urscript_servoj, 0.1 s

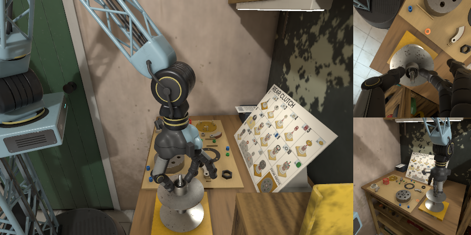R joints 53 29 10 113 -8 37 -47, 485 -421 150, 1 -1 -100, 99 17 1, 34, tips 0 -30 175, 30 95 176, 0 27 177, -30 95 176. Torso joints 531. Camera 329 -831 570, 31 83 -46, 93 -37 -4
servoj([0.9281, 0.5134, 0.1802, 1.9808, -0.1431, 0.6481, -0.8248])
rq_move(199)
set_thumb([0.000, -0.030, 0.175])
set_index([0.030, 0.095, 0.176])
set_middle([0.000, 0.027, 0.177])
set_ring([-0.030, 0.095, 0.176])
set_torso([0.531])

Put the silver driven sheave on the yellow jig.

servoj([0.9254, 0.5262, 0.1767, 1.9836, -0.1465, 0.6338, -0.8223])
rq_move(224)
set_thumb([0.000, -0.001, 0.164])
set_index([0.030, 0.094, 0.176])
set_middle([0.000, -0.013, 0.159])
set_ring([-0.030, 0.094, 0.176])
